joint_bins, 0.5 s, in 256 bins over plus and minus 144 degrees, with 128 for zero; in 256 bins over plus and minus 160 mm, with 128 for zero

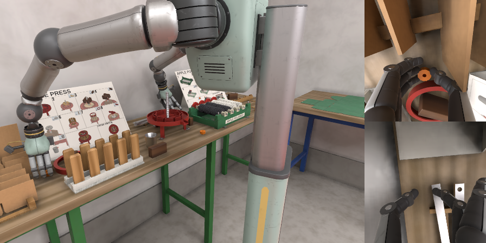R joints 79 34 -128 31 -62 15 -63, 594 -583 34, -7 -28 -96, -94 34 -3, 28, tips 0 -24 145, 23 101 130, 0 22 146, -23 101 131. L joints 83 20 -126 48 -56 19 -90, 655 287 21, 0 1 -100, 82 -57 -1, 19, tips 0 18 145, 23 -13 145, 0 -19 147, -23 -17 146. Torso joints 831. Base. Camera -154 772 499, 40 -85 -34, -90 -43 -1

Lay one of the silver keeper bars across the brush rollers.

125 123 122 118 129 136 127 56 128 128 128 128 128 128 128 128 128 128 128 128 128 128 128 128 128 128 128 8 128 128 128 128 128 128 128 128 128 128 128 128 128 128 128 128
